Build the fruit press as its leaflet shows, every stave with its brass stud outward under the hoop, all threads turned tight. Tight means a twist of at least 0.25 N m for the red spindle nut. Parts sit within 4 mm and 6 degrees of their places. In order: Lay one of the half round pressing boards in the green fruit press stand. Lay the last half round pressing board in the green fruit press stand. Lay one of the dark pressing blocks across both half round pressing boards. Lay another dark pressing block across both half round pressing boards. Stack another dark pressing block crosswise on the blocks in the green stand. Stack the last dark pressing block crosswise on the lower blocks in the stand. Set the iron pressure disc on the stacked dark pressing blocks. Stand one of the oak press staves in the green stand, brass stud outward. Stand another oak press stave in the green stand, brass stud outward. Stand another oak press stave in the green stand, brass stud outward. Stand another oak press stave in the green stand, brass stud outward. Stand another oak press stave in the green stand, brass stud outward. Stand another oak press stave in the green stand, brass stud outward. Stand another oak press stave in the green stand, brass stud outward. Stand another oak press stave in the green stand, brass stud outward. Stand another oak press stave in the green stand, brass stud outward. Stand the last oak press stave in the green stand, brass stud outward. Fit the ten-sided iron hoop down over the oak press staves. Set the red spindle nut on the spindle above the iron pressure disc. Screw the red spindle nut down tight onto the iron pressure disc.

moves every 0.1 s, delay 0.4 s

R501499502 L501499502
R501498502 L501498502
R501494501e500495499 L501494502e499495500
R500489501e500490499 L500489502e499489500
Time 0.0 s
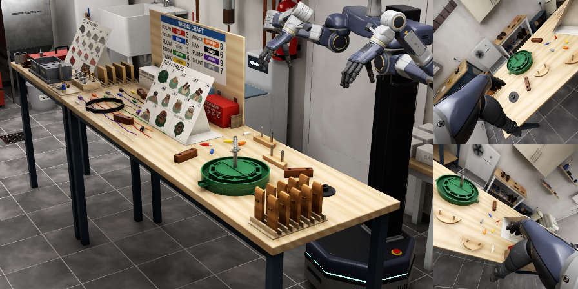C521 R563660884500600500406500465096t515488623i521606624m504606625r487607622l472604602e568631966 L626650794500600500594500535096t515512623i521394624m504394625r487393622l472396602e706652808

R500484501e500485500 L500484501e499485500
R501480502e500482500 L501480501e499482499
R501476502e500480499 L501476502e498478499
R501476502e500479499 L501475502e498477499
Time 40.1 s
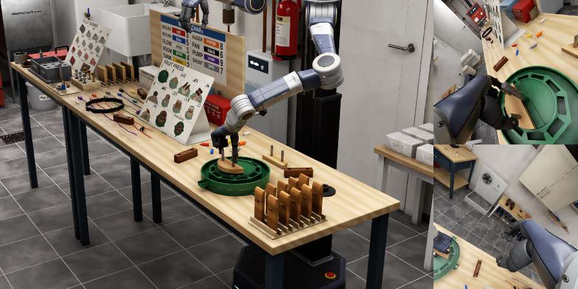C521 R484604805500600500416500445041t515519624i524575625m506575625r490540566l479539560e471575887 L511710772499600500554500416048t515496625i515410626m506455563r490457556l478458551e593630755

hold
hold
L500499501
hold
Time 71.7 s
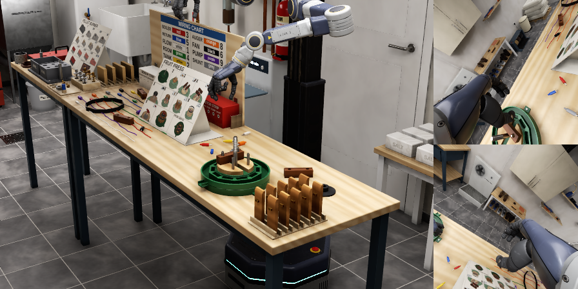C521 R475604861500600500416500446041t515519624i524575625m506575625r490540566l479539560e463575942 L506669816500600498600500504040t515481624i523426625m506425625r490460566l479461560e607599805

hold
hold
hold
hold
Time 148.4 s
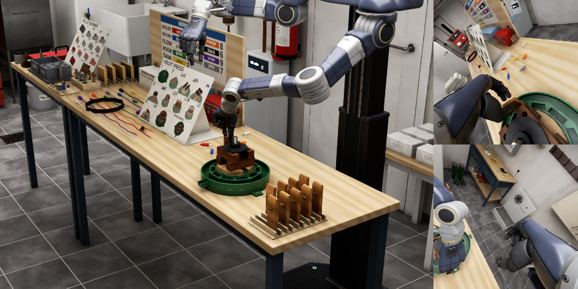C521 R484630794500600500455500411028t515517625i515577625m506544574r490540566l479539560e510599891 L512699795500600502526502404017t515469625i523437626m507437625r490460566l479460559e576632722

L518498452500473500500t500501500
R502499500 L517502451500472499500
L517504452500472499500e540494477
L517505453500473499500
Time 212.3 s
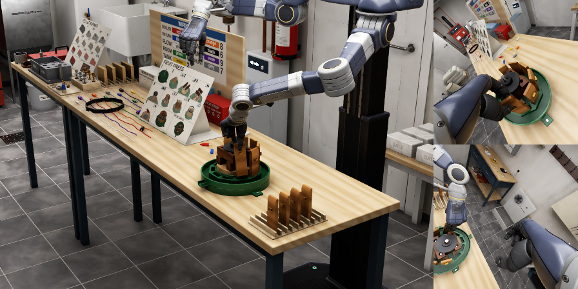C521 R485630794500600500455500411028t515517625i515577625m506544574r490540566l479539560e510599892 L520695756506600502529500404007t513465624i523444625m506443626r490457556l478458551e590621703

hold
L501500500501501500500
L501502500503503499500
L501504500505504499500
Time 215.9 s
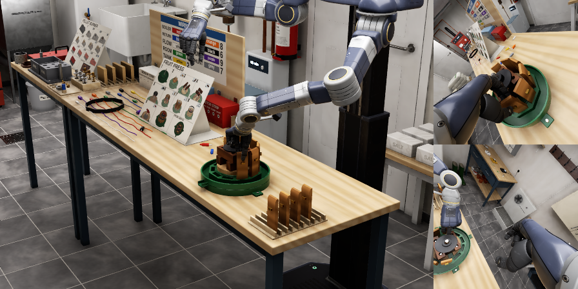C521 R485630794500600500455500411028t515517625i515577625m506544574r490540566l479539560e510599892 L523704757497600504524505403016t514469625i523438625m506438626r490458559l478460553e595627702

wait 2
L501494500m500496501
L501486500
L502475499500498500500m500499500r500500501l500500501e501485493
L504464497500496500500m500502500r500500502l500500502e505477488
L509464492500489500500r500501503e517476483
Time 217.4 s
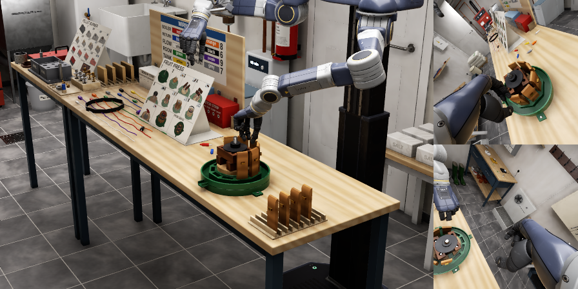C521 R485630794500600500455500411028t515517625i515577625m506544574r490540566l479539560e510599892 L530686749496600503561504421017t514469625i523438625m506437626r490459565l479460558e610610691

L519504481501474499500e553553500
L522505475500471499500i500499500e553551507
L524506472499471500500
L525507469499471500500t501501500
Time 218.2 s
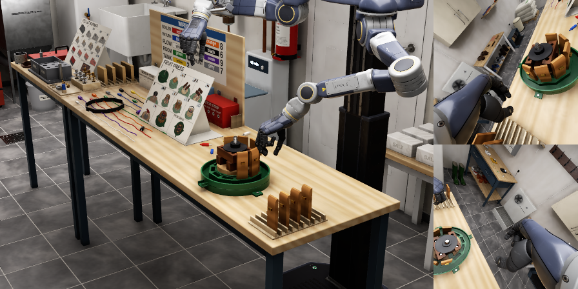C521 R485629794500600500455500411028t515517625i515577625m506544574r490540566l479539560e510599892 L546690729497600500600503493017t514469625i523437625m506437626r490460566l479461560e641619691

L530510464500483499500e526500514
L526510471500486499500
L517509481500491499500
L510509489500495499500
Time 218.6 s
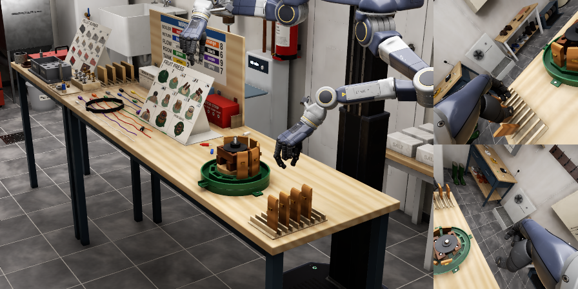C521 R485630794500600500455500411028t515517625i515577625m506544574r490540566l479539560e510599891 L559694713498600500594501533019t515470625i523436625m506436626r490460566l479461560e660628700

hold
L501501500500499500500
hold
hold
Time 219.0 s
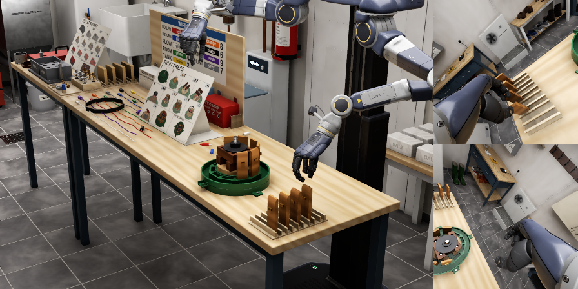C521 R485629794500600500455500411028t515517625i515577625m506544574r490540566l479539560e510599891 L570698700499600500585500552020t515471625i523436625m506436626r490460566l479461560e669628705

hold
hold
hold
L500499501
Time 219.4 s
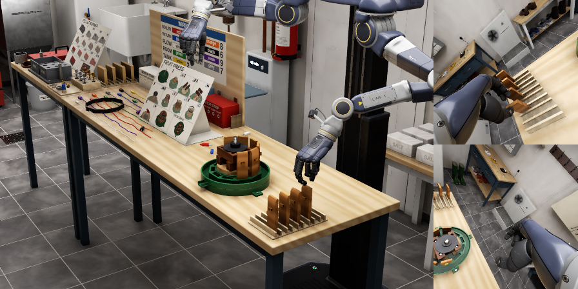C521 R485630794500600500455500411028t515517625i515577625m506544574r490540566l479539560e510599891 L571700699500600501584500554020t515471625i523436625m506436626r490460566l479461560e670629706

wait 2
L501501501
L500507501
L500514501
L500516501
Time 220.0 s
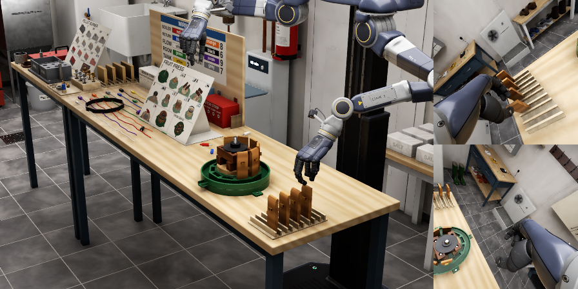C521 R485630794500600500455500411028t515517625i515577625m506544574r490540566l479539560e510599891 L570700699500600501584500554020t515471625i523436625m506436626r490460566l479461560e670629706

L501515500
L501509501
hold
hold
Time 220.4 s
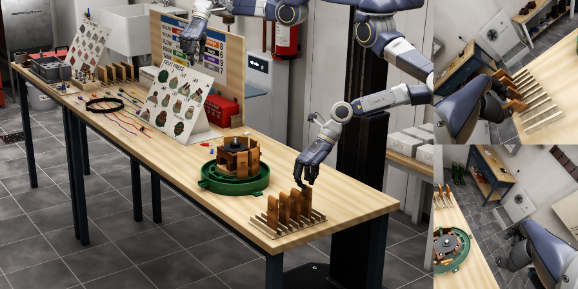C521 R485630794500600500455500411028t515517625i515577625m506544574r490540566l479539560e510599891 L570704699500600501584500554020t515471625i523436625m506436626r490460566l479461560e669631707

Lt500495500i500504500m500505500
Lt500494500m500506500
Lt500494500i500505500m500506499
Lt500495500i500505500m500506499
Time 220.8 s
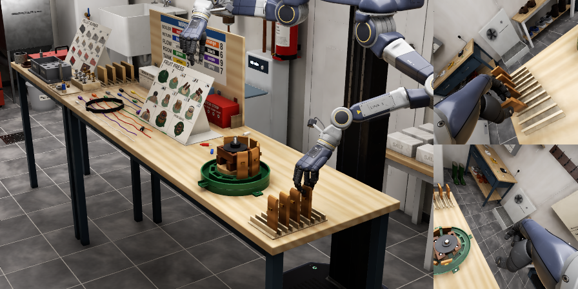C521 R485630794500600500455500411028t515517625i515577625m506544574r490540566l479539560e510599891 L570707699500600501584500554020t515471625i523436625m506436626r490460566l479461560e669634708

Lt500500499i500505500m500501499
Lt500497499i500501500m500501499
Lt501489497i499503499m500504498r500500498l500500499
Lt502481494i499505497m500508497r500500497l500500497
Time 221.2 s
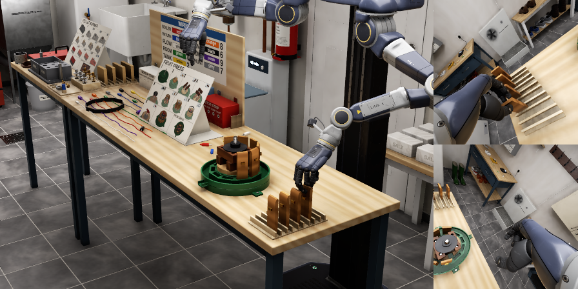C521 R485630794500600500455500411028t515517625i515577625m506544574r490540566l479539560e510599891 L570707699500600501584500554010t515466625i523440625m506441626r490460566l479461560e669634708

Lt502478492i498509496m499510495r500500497
Lt502480492r500500497l501500497
Lm499511495r500500497
Li499510497m500510496r500500497l501499498
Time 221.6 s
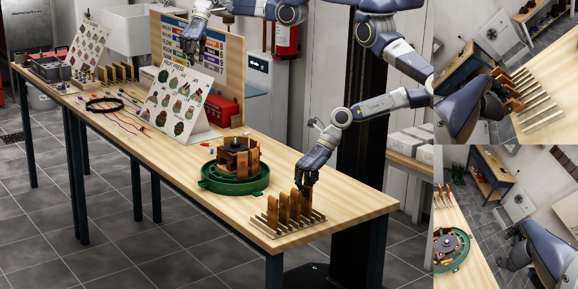C521 R485630794500600500455500411028t515517625i515577625m506544574r490540566l479539560e510599891 L570707699500600501584500554008t515465625i523442626m506442625r490460565l479461559e669634708

Lr500500497l500500498
hold
Lr500499497l500500498
L501498501
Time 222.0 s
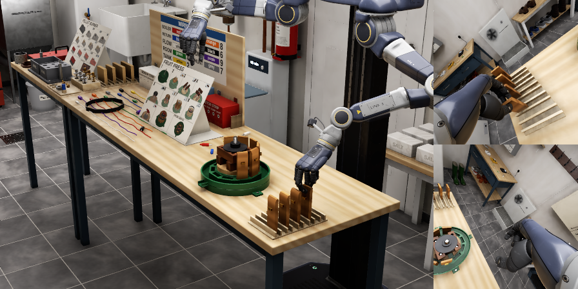C521 R485630794500600500455500411028t515517625i515577625m506544574r490540566l479539560e510599891 L570707699500600501584500554007t515464624i523441625m506442625r490460561l479461556e669634708

L501490501
L501480500r499499499l500499499
L501468500
L500456501e501472486
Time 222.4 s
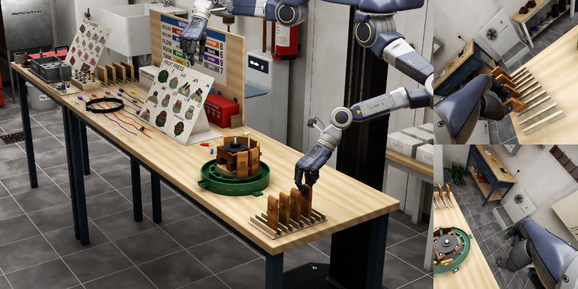C521 R485630794500600500455500411028t515517625i515577625m506544574r490540566l479539560e510599891 L570707699500600501584500554007t515464624i524442625m507442625r490459558l479461553e669634708

L501449501t502481493i498510496m499511495r500499499l500499499e501466485
L500447501e500466487
L494447503500499500500e493470486
L487450506499498500500e481475483
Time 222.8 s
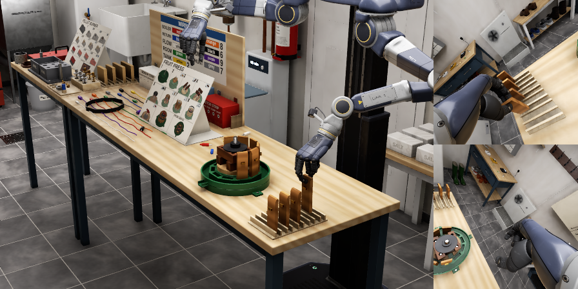C521 R485630794500600500455500411028t515517625i515577625m506544574r490540566l479539560e510599891 L570696699500600501584500554007t515464624i524442626m507442626r490458557l479460552e670629706

L473463512499495499500e460488476
L460478517499492499500e439499473
L452494520499490499500e427508477
L450505521498490499500e421513487
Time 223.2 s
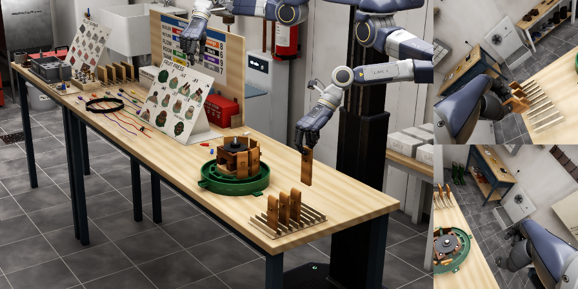C521 R485629794500600500455500411028t515517625i515577625m506544574r490540566l479539560e510599891 L568673700500600500584500555007t515464624i524442625m507442625r490458556l478459551e669615701

L452511524498490499500e423513496
L456513527498490499500e426512505
L459513531498490499500e429512513
L462513535498489499500e431511521
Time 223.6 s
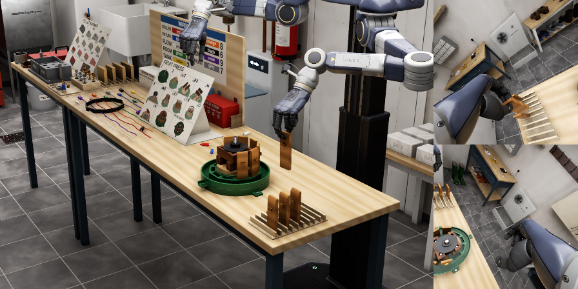C521 R485630794500600500455500411028t515517625i515577625m506544574r490540566l479539560e510599891 L550666707501600499576500565007t515464624i524442625m507442625r490458556l478459551e646613690

L465513539499489499500e437511527
L468513542499490499500e442509532
L473513545498490499500e447509537
L477513547498491499500e452510542
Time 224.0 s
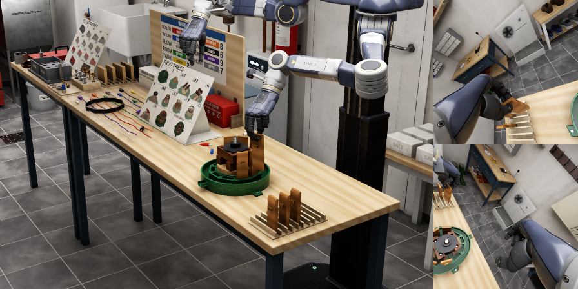C521 R485630794500600500455500411028t515517625i515577625m506544574r490540566l479539560e510599892 L531672719504600497565500576007t515464624i524442625m507442625r490458556l478459551e613619692

L479514548499491499500e458509545
L481516546500491499500e463507547
L484521539500492499500e472508544
L488526529499494500500e481510538
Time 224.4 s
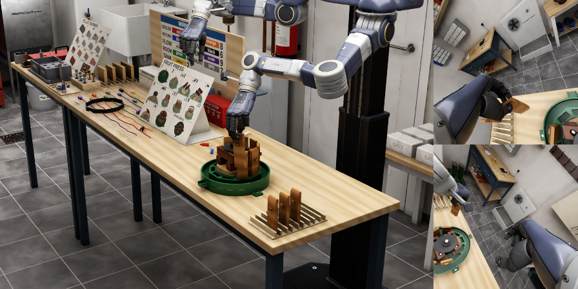C521 R484630794500600500455500411028t515517625i515577625m506544574r490540566l479539560e510599892 L517678738507600496551500586007t515464624i524442625m507442625r490458556l478459551e587623706

L494524516e491509523
L499518505500499501500
L501509499
hold
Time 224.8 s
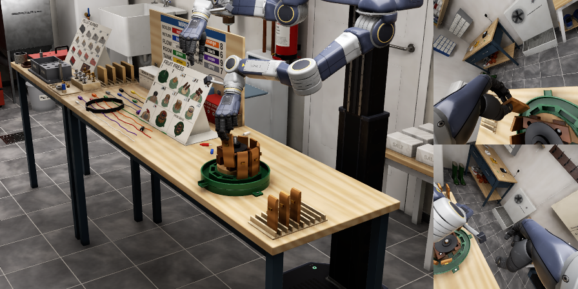C521 R484630794500600500455500411028t515517625i515577625m506544574r490540566l479539560e510599892 L509687757510599496539500592007t515464624i524442625m507442625r490458556l478459551e570627726

L502499500
hold
hold
hold
